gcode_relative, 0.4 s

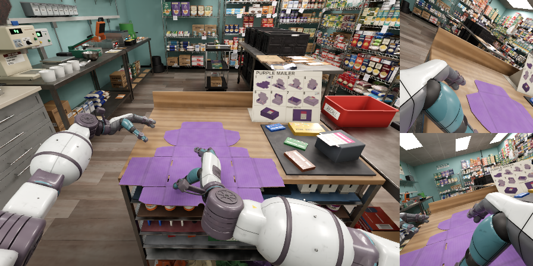R 732 37 68, 59 58 -56, 80 -48 35, 119, tips 21 -14 152, 30 130 153, 6 130 155. L 1001 237 54, -2 -89 -45, -100 2 0, 119, tips 21 14 152, 30 -130 154, 5 -130 155. Base. Head 0 31. Camera 226 0 514, 85 0 -52, 0 -100 0

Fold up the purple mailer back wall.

T1 G91 G1 X-2.5 Y6.0 Z-20.8 A-1.5 B-3.1 C-0.4 S119.0
T2 G91 G1 X20.4 Y-10.2 Z-11.2 A-8.1 B0.4 C0.0 S119.0
